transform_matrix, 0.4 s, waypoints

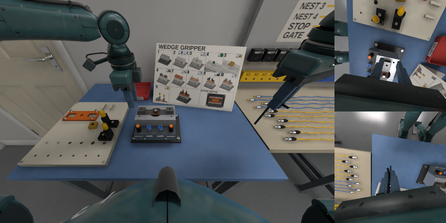R 332 -275 1068, 3 1 -100, -36 93 0, 4. L 431 124 1003, 0 0 -100, 100 0 0, 35. Base. Head 0 43. Camera 112 0 1245, 73 0 -68, 0 -100 0
right matrix: -0.934 -0.357 0.029 0.332 -0.357 0.934 0.008 -0.275 -0.030 -0.003 -1.000 1.068; gripper: 0.004
left matrix: -0.003 1.000 0.004 0.431 1.000 0.003 0.001 0.124 0.001 0.004 -1.000 1.003; gripper: 0.035
base: 0.000 0.000 0.000
head: 0.001 0.751

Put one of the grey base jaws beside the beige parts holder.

right matrix: -0.934 -0.357 0.029 0.332 -0.357 0.934 0.008 -0.274 -0.030 -0.003 -1.000 1.069; gripper: 0.000
left matrix: -0.003 1.000 0.004 0.426 1.000 0.003 -0.005 0.096 -0.005 0.004 -1.000 0.988
